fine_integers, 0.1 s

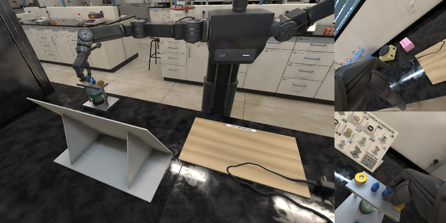R 266 -728 1070, 9 16 -98, 95 -30 4, 10, tips 13 27 105, 16 51 106, 4 48 104, -9 36 47, -19 35 43. L 443 290 1239, 0 0 -100, -100 0 0, 81, tips 13 10 103, 18 -89 104, 3 -90 105, -11 -90 102, -24 -88 86. Base. Camera 993 -233 1424, -79 -11 -60, -11 99 -5
26589,-72783,106961,-24589,-18179,-2607,966,1336,2715,10459,1581,5101,10604,440,4782,10447,-898,3625,4737,-1874,3473,4312,44308,29038,123870,22217,-22193,-12,8060,1262,1033,10331,1775,-8903,10426,337,-8952,10525,-1056,-9012,10209,-2367,-8787,8574,0,0,0

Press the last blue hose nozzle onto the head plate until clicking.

26568,-72733,106191,-24562,-18168,-2575,0,1613,5242,9382,1670,3295,9816,460,4020,10086,-862,3590,4702,-1842,3470,4334,44293,29042,123878,22219,-22195,-3,8060,1261,1033,10331,1775,-8903,10426,337,-8952,10525,-1056,-9012,10209,-2367,-8787,8574,-5,-1,-3
